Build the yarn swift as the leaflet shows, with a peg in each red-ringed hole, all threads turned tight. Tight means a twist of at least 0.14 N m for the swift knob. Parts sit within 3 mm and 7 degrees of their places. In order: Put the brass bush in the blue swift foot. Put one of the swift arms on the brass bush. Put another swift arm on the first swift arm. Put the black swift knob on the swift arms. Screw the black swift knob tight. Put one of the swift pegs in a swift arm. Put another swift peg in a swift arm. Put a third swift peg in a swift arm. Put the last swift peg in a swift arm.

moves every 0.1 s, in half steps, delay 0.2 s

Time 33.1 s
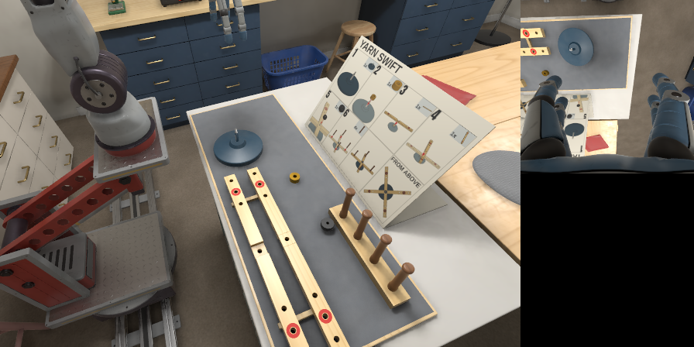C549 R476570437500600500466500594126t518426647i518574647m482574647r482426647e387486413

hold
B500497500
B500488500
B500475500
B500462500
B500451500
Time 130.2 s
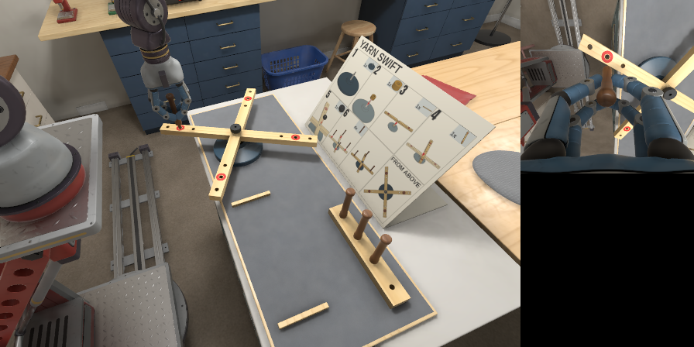C549 R439610402500600500594500535009t519487646i518513646m482505643r482494643e419458375

R498508504
R500510502
R500516500
R500518500
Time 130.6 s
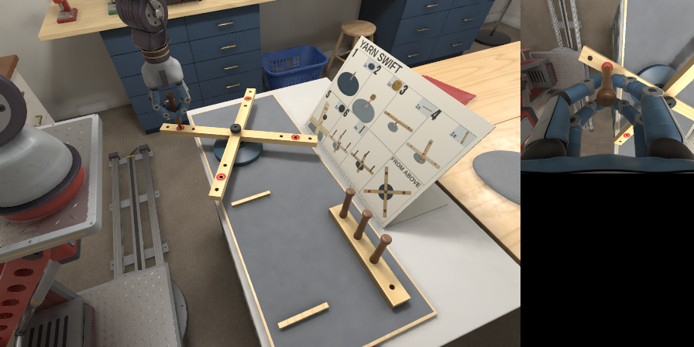C549 R438612406500600500594500535009t519487646i518513646m482505643r482494643e419460379

R500518500
R500516500
R500514500
R500508500
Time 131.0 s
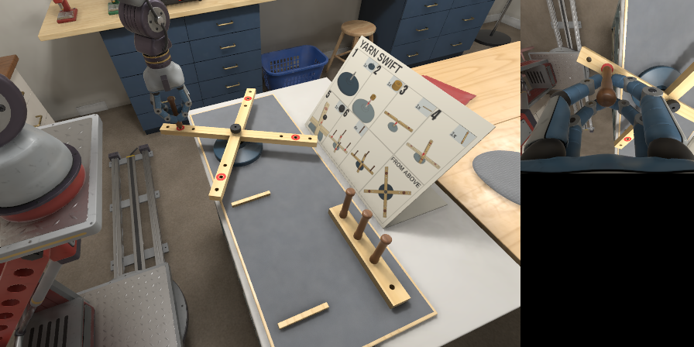C549 R438615406500600500594500535009t519487646i518513646m482505643r482494643e421462382

R500504500
hold
hold
hold
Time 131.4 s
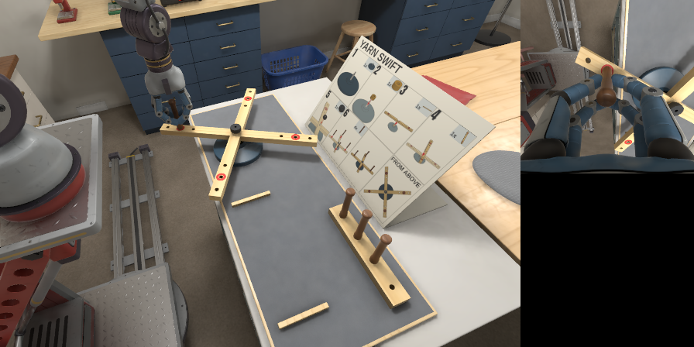C549 R438617406500600500594500535009t519487646i518513646m482505643r482494643e422464384

R500498500t500508497i500488496m500493497r500507497
Rt500499500i500499500m500499500r500501500
R500498500i500501500m500501500r500499500
hold
Rt500500499i500501499m500501499r500499499
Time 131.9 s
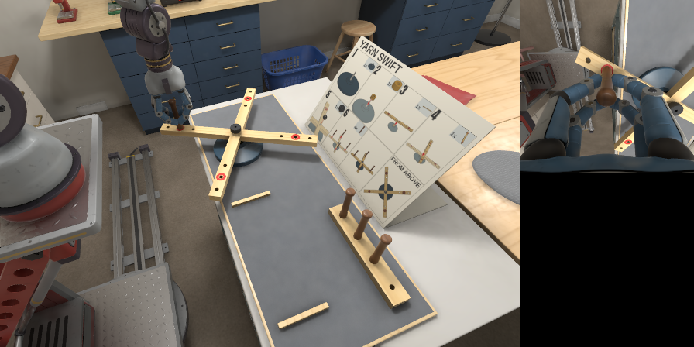C549 R438617406500600500594500535012t519486647i518513647m482506644r482493644e422464384

R500496500t500499500
R500474500t500495499i500505499m500505500r500495500
R502450498t500491500i500509500m500512502r500489502
R511430489m500514503r500487503
R526426478r500489503
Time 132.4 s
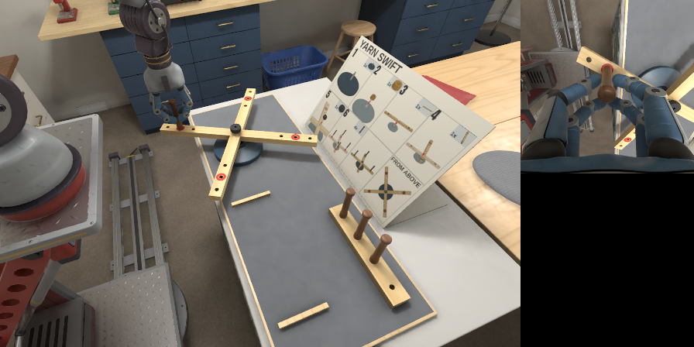C549 R438614406500600500594500535019t519482646i518517646m482510643r482490643e421462382

R550442458m500507501
R569468441r500496501
R582492430
R584502429
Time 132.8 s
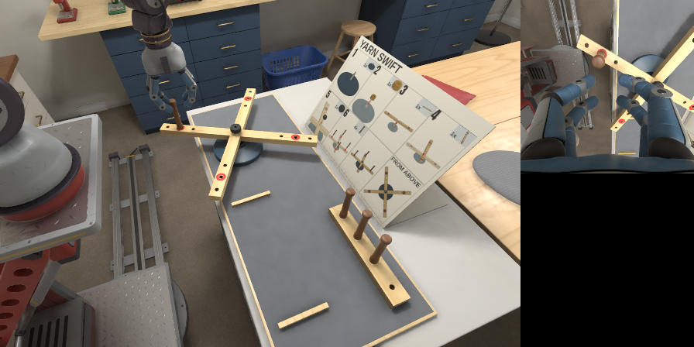C549 R444601400500600501594500535032t519476646i518524646m482522646r482478647e416454368

R586508427
R586508427m500500501
R586508427
R586508429
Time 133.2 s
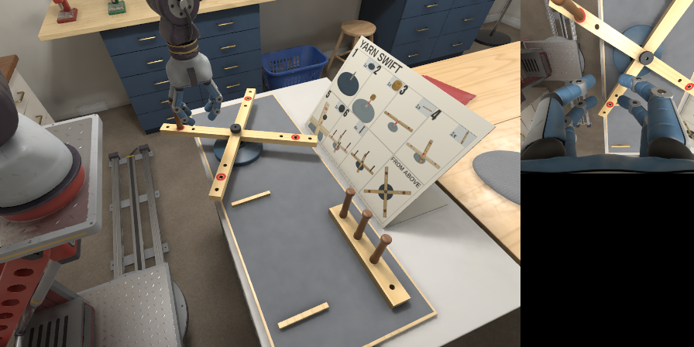C549 R461601385499600501594500535032t519476646i518524646m482524646r482476647e424455360

R586508429
R586508427
R586508427
R586508427
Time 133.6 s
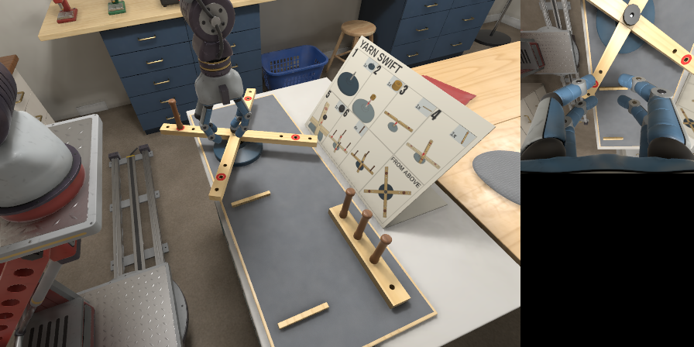C549 R478603371499600501594500535032t519476646i518524646m482524647r482476647e434457354

R584506429
R586506429
R586506429
R586508427
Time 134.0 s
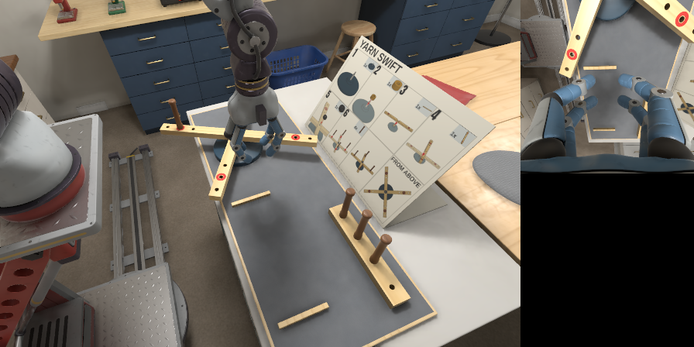C549 R495604356499600501594500535032t519476646i518524646m482524647r482476647e444461346

R584506427
R586506427
R586506429
R586508429
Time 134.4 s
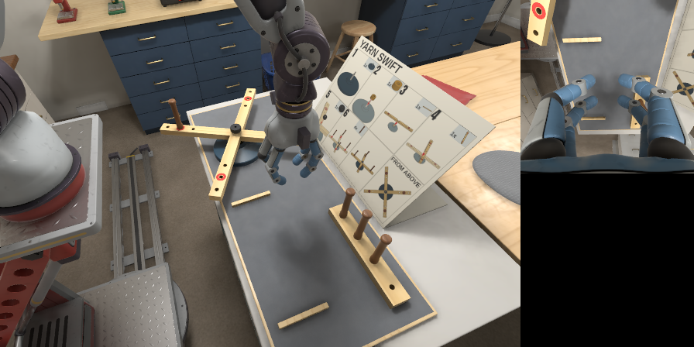C549 R513605341499600501594500535032t519476646i518524646m482524647r482476647e454467338

R584508429
R584508427
R584506427
R584506429
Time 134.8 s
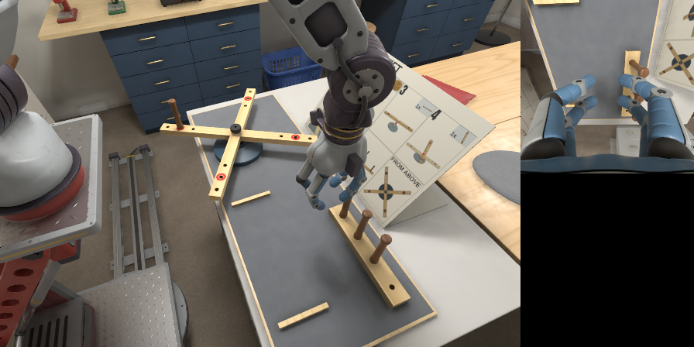C549 R530607326499600501594501535032t519476646i518524646m482524647r482476647e463475331

R580508432
R575510438
R562516447
R547520460
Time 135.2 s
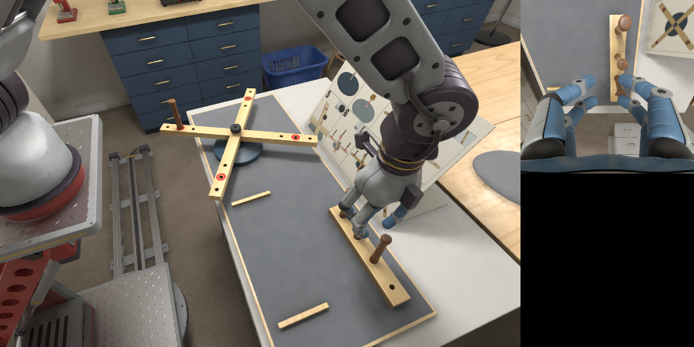C549 R546608312499600500594501535032t519476646i518524646m482524647r482476647e472485323

R526516478
hold
hold
hold
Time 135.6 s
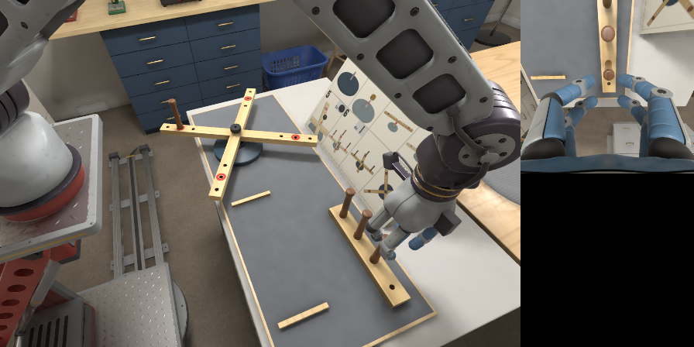C549 R554611305499600500594500535032t519476646i518524646m482524647r482476647e478495318

R500500500
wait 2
R502522500
R504544498
R504564498
R500564500
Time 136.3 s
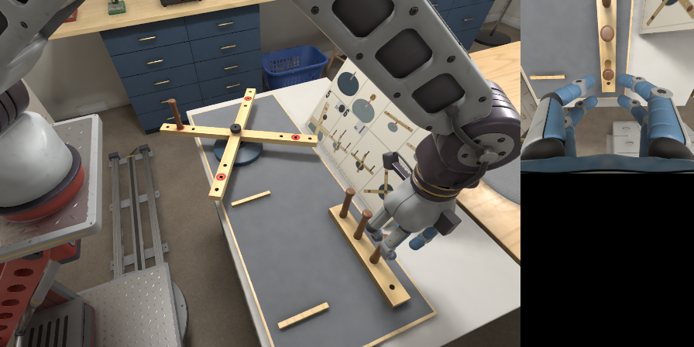C549 R554612305500600500594500535032t519476646i518524646m482524647r482476647e478495318

R500558500
R500546500
R500526500
hold
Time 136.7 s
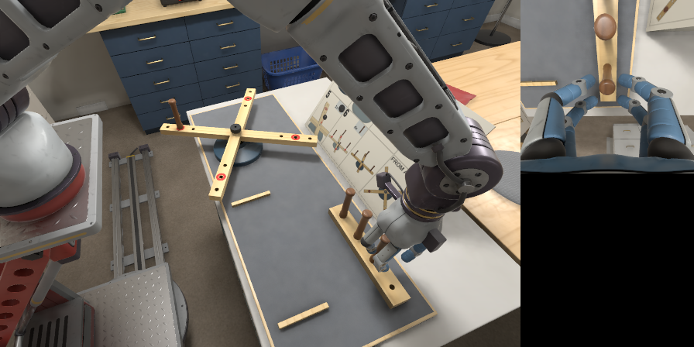C549 R555625304499600500594500535032t519476646i518524646m482524647r482476647e482503318

hold
R500500500
hold
R500502500t500503501i500497501m500496500r500504500
Rt500504501i500495501m500494500r500505500
R500502500t500505500i500495500m500494500r500505500
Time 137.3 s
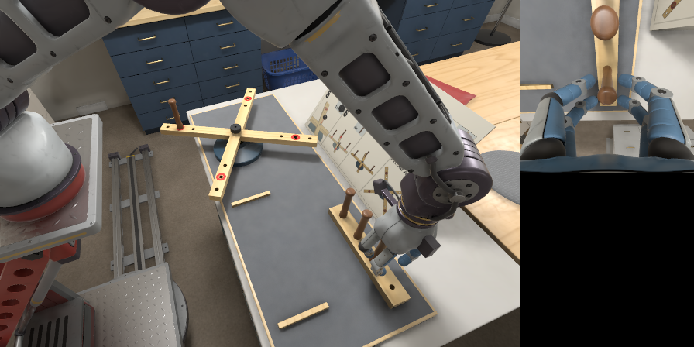C549 R555628304500600500594500535032t519476646i518524646m482524647r482476647e483505318

Rt500506500i500494500m500494500r500505500
R500502500t500506500i500493500m500494500r500505500
Rt500505500i500494500m500494500r500505500
Rt500506500i500494500m500494500r500506500
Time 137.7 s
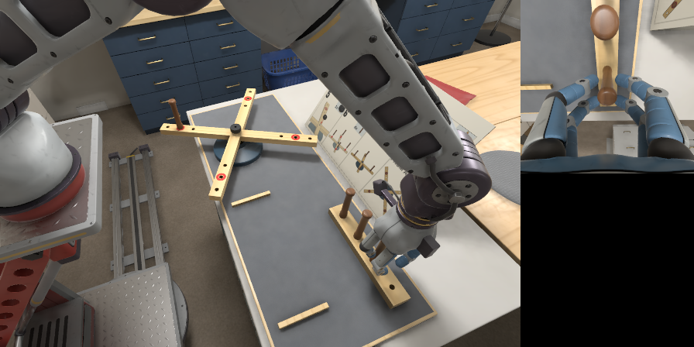C549 R555628304500600500594500535021t519481647i518519647m482517647r482482647e483505318

Rt500505500i500498500r500506500
R500490500t500504498i500492497m500494497r500505498
R500476500t500509495i500483492m500487493r500512494
R500456500t500513493i500477489m500483491r500516491
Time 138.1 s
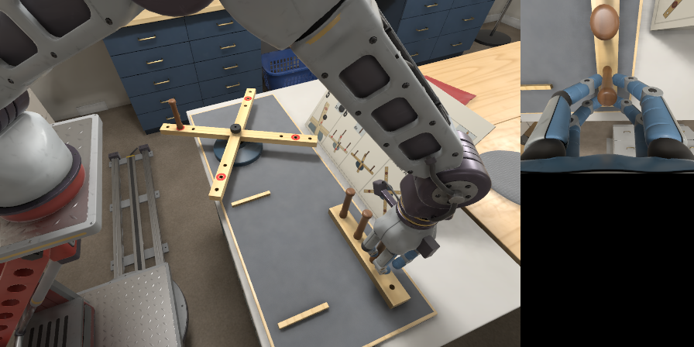C549 R555629304500600500594500535012t519487648i518515648m482511647r482488647e483505318

R500440500t500514493i500478489m500485492r500515492
R500420500t500515493i500477489m500485492r500515492
R500406500
R493398511
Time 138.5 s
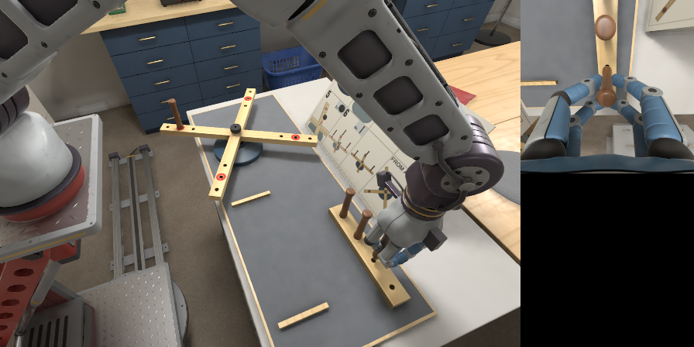C549 R555621304500600500594500535010t519487646i518513647m482504643r482493644e481500318

R483400533
R469422562
R457456585
R448484600
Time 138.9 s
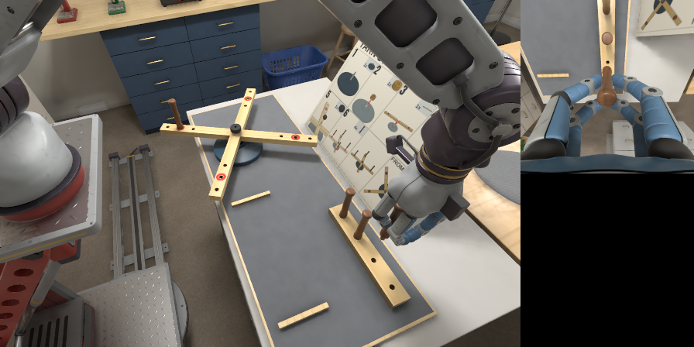C549 R553601307500600500594500535009t519488646i518513647m482504643r482493644e474489320

R445496606
R445500606
R445500604
R445500604
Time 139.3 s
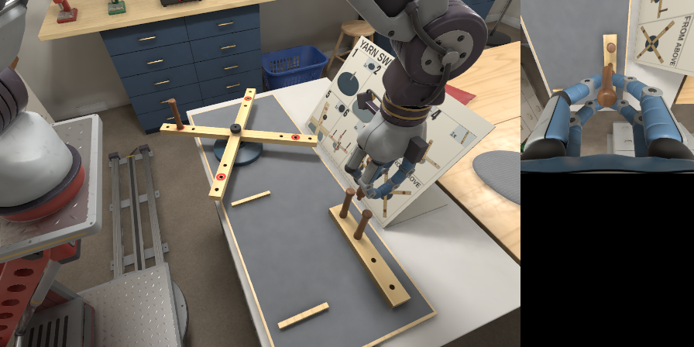C549 R544595326500600500594500535009t519488646i518513647m482504643r482493644e466478330

R445500606
R447500606
R445500606
R445500604
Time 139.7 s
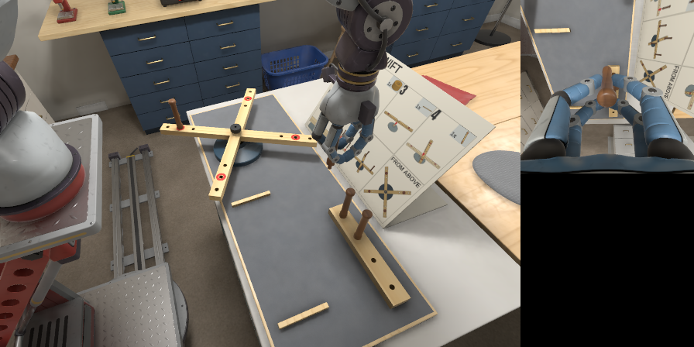C549 R533596347500600500594500535009t519488646i518513647m482504643r482493644e460473341

R445500606
R445500606
R447500606
R445500604
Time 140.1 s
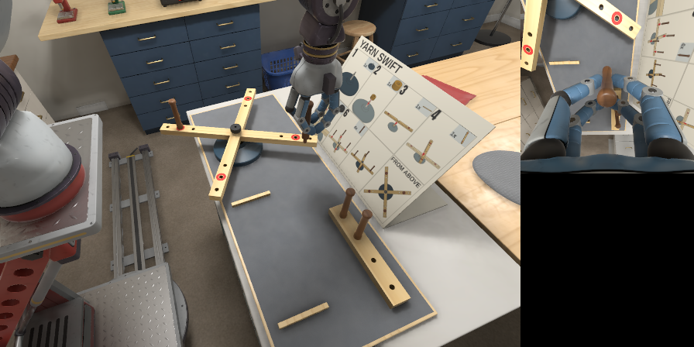C549 R522596369500600500594500535009t519488646i518513647m482504643r482493644e454469351

R445500604
R445500604
R445500606
R445500606
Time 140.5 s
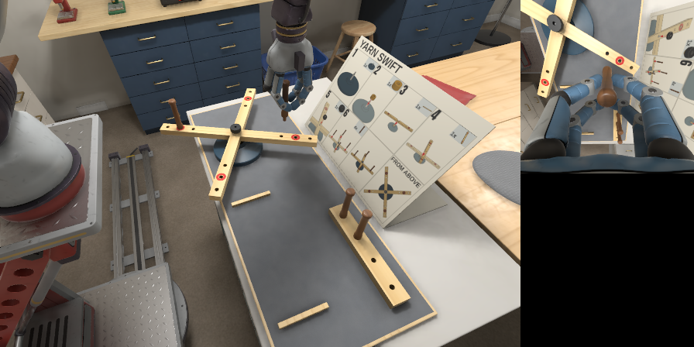C549 R512596390500600500594500535009t519488646i518513647m482504643r482493644e449468362

R445500606
R447500604
R447502604
R450516596
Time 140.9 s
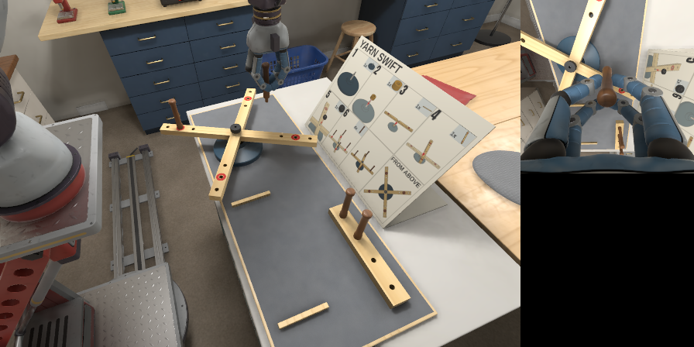C549 R501596412500600500594500535009t519488646i518513647m482504643r482493644e443469372

R457540583
R469560558
R483566533
R493554511
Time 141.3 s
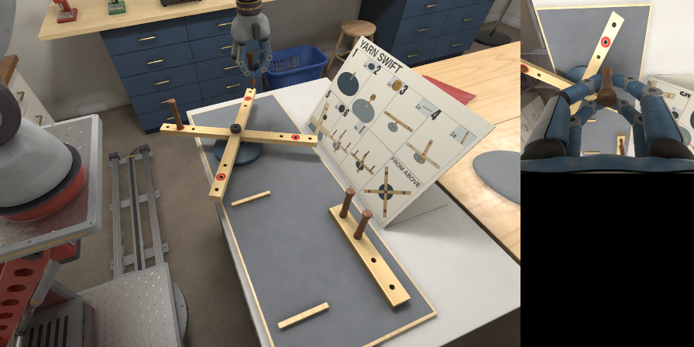C549 R491599431500600500594500535009t519488646i518513647m482504643r482493644e440473383

R500530502
hold
hold
hold
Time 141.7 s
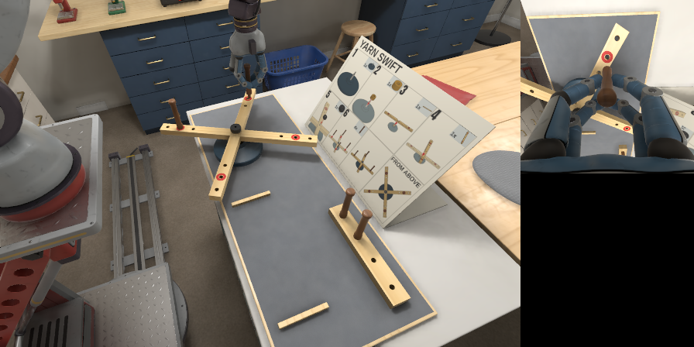C549 R489610435500600500594500535009t519488646i518513647m482504643r482493644e443478389

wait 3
R495506516
R490514529
R490516527
R495512514
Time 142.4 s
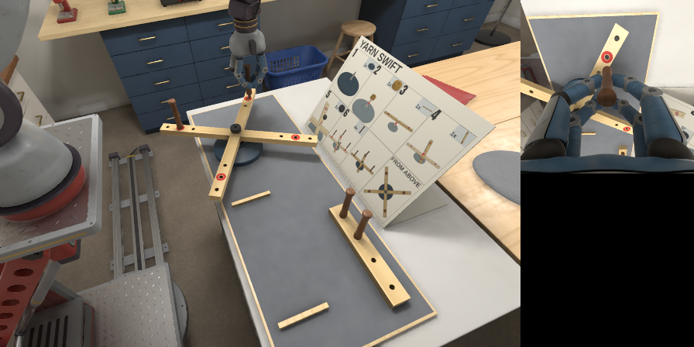C549 R489610436500600500594500535009t519488646i518513647m482504643r482493644e443479389

R498510506
R500512502
R500514500
R500518498
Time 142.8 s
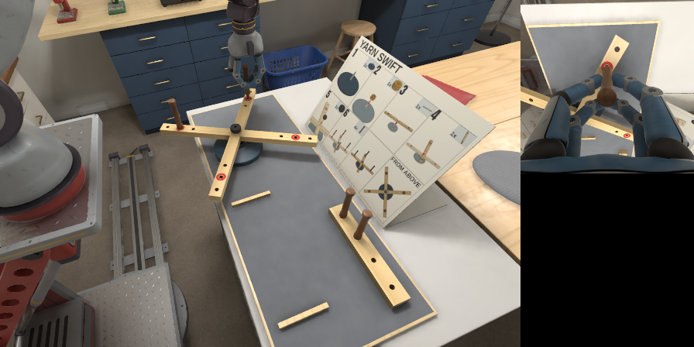C549 R487613440500600500594500535009t519488646i518513647m482504643r482493644e443481392

R500518500
R500516500
R500512500
R500508500
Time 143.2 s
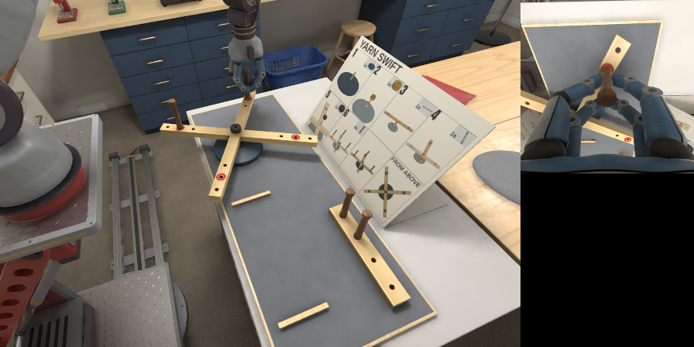C549 R487616440500600500594500535009t519488646i518513647m482504643r482493644e444483394

R500504500
R500502500
hold
hold
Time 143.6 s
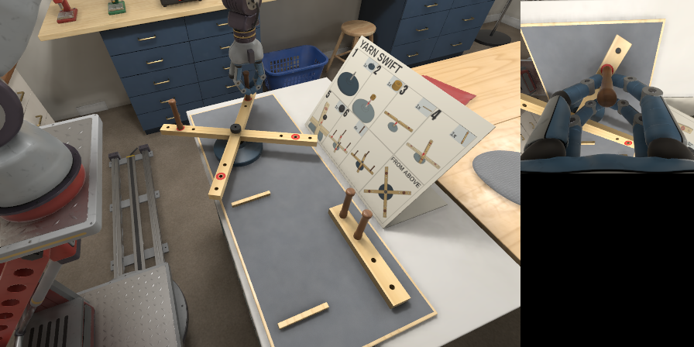C549 R487618440500600500594500535009t519488646i518513647m482504643r482493644e444484394

hold
hold
hold
Rm500486493r500514493
R500498500t500507497i500489496m500493497r500507497
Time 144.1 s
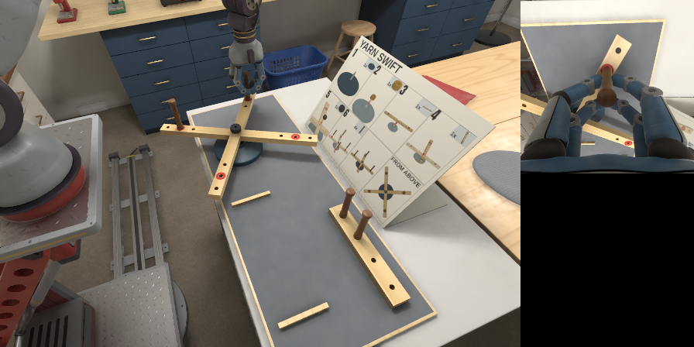C549 R487618440500600500594500535009t519488646i518513647m482504643r482493644e444484394

Rt500499500i500499500m500499500r500501500
R500498500i500501500m500501500r500499500
hold
Rt500500499i500501499m500501499r500499499
R500496500t500499500i500501500m500501500
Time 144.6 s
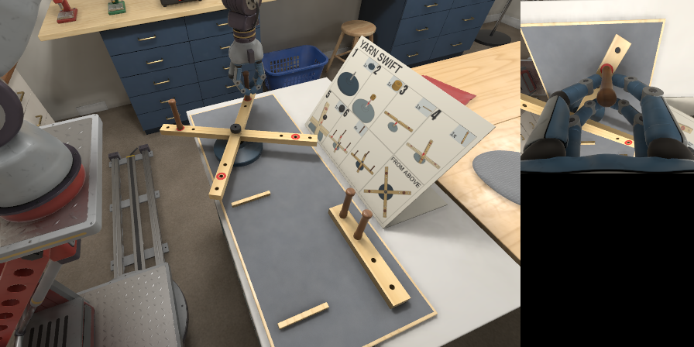C549 R487618440500600500594500535013t519486647i518514647m482506644r482492645e444484394

R500474500t500495500i500505500m500506501r500494501
R502448498t500491500i500508500m500513502r500489502
R507428485t500492500i500508500m500515502r500487502
R517426467
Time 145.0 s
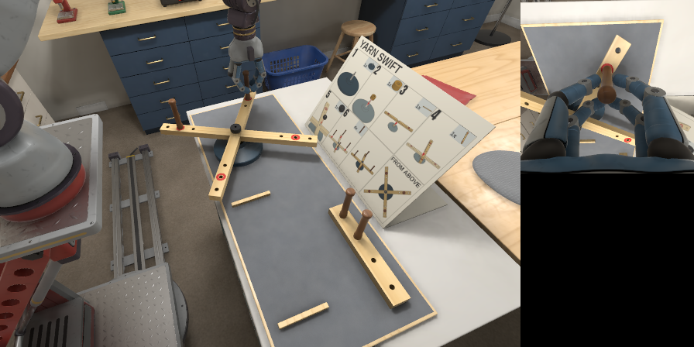C549 R487614440500600500594500535019t519482646i518517647m482509644r482489644e444483393

R531444438m500507501r500494501
R545470417
R552494400
R554502398
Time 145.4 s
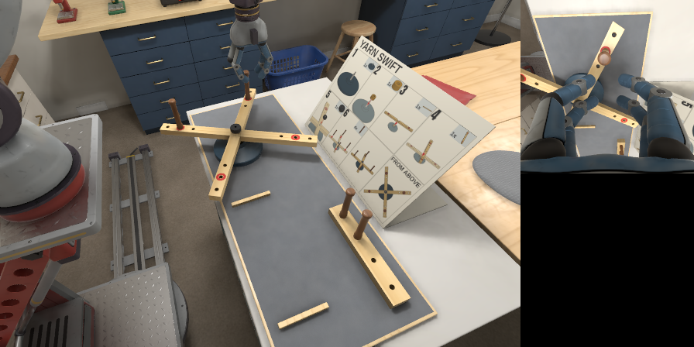C549 R492602431500600500594500535032t519476646i518524647m482522646r482477646e441474385

R552508398
R554508398
R552508398
R554506398
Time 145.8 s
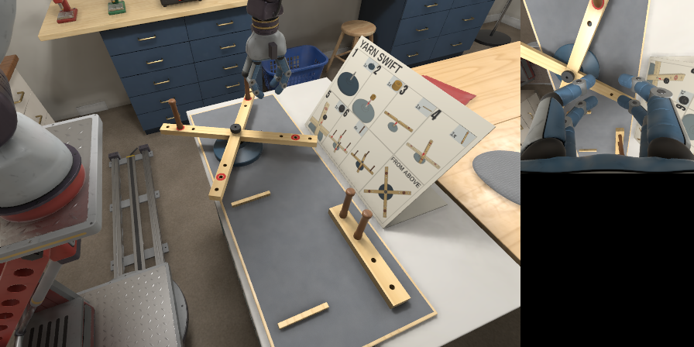C549 R502602411500600501594500535032t519476646i518524647m482523646r482477646e446472375

R552508400
R552508398
R552508398
R554506398
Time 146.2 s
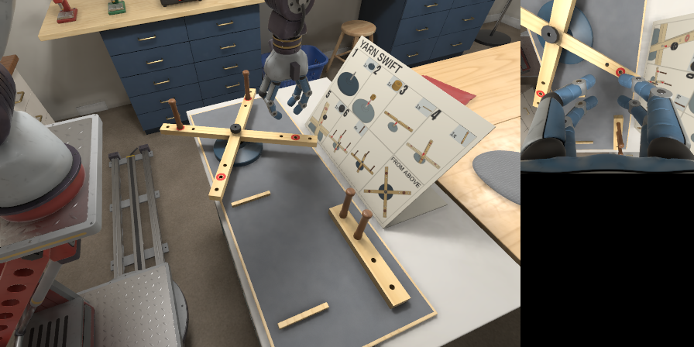C549 R513604390500600501594500535032t519476646i518524647m482523646r482477646e453472364

R554508400
R552508398
R552508398
R554506398
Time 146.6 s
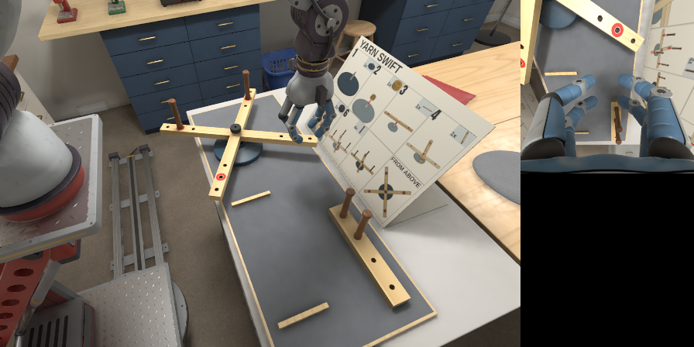C549 R523605369499600501594500535032t519476646i518524647m482523646r482477646e459474354

R554508400
R552508398
R552508398
R552506398
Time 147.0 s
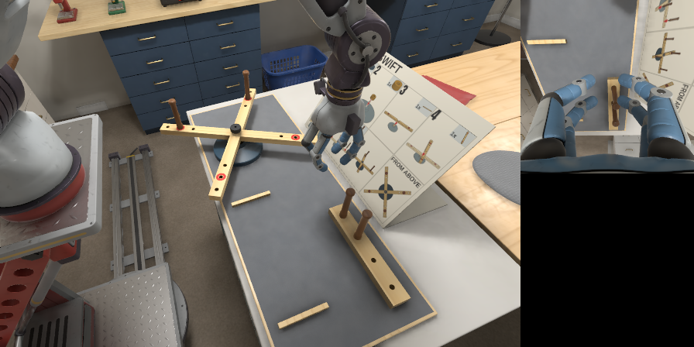C549 R534607349499600501594500535032t519476646i518524647m482523646r482477646e465478343

R550508404
R547510412
R540516427
R531520444
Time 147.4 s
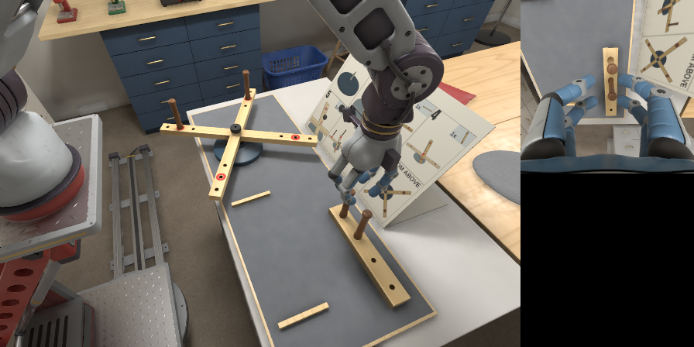C549 R544608329499600501594500535032t519476646i518524647m482523646r482477646e471484332

R517516469
hold
R500500498
hold
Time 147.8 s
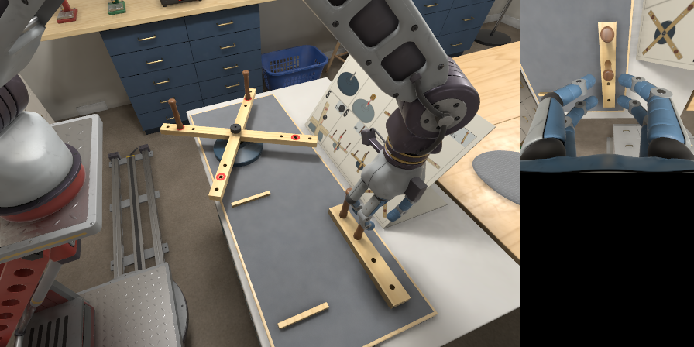C549 R549611319500600500594500535032t519476646i518524647m482523646r482477646e475490326

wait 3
R502522500
R504546498
R504564498
R502562498
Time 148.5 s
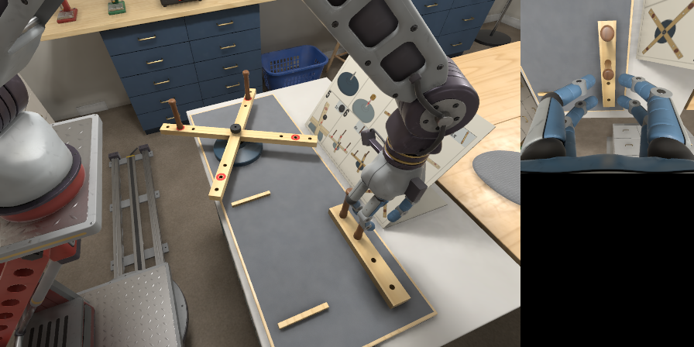C549 R549612319500600500594500535032t519476646i518524647m482523646r482477646e476490326

R500558498
R500548500
R500526500
hold
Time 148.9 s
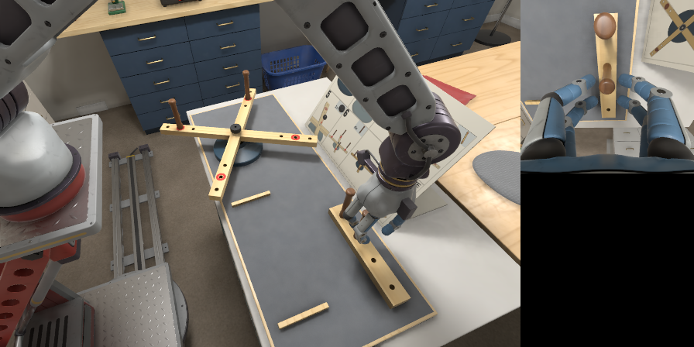C549 R550625318499600500594500535032t519476646i518524647m482523646r482477646e481498325

hold
hold
hold
R500502500t500503500i500496500m500497500r500503500
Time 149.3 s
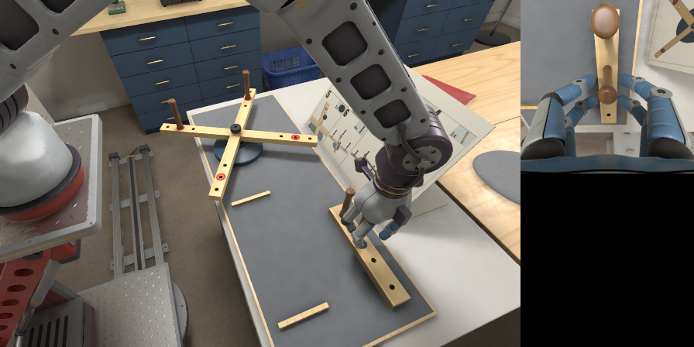C549 R550628318500600500594500535032t519476646i518524647m482523646r482477646e482500325

Rt500504500i500494500m500496500r500505500
Rt500504500m500496500
R502502500t500504500i500494500m500496500r500505500
Rt500504500i500494500m500496500r500505500
R500500500t500504500i500494500m500496500r500505500
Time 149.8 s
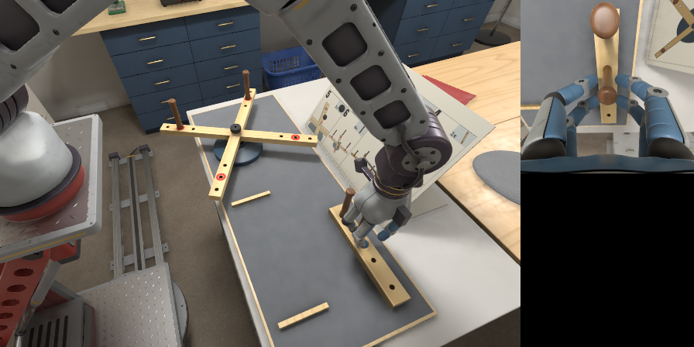C549 R550628318500600500594500535023t519480646i518519647m482520646r482481646e482500325

Rt500504500i500494499m500496500r500505500
R500498500t500504500m500496500r500505500
R500486500t500499500i500499500m500496500r500505500
R500470500m500496500
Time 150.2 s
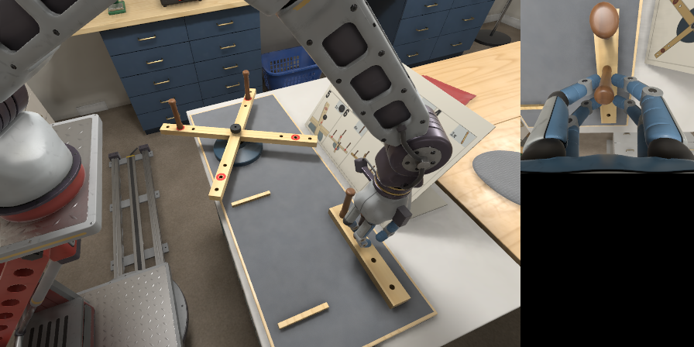C549 R550629318500600500594500535013t519484647i518513647m482515646r482487647e482500325

R496452502t500503499i500496498m500497499r500503499
R485442507t500511497i500487495m500490496r500510495
R463440517t500516494i500479490m500483491r500518491
R438446527t500516493i500476488m500482490r500518490
